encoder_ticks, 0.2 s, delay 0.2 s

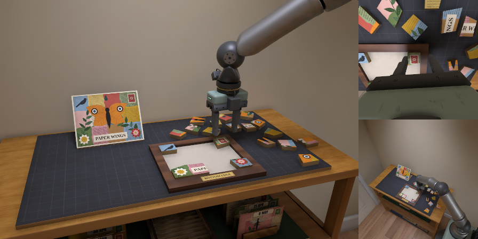R joints 9 36 -17 93 12 52 55, 560 -199 62, 0 0 -100, -100 -9 0, 56. Torso joints 471. Base. Camera 942 545 449, -28 -87 -40, -95 30 1
2151,2463,1859,3105,2187,2645,2672,56,471,0,0,2048

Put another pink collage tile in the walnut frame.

2286,2388,1953,3213,2111,2596,2216,56,471,0,0,2048
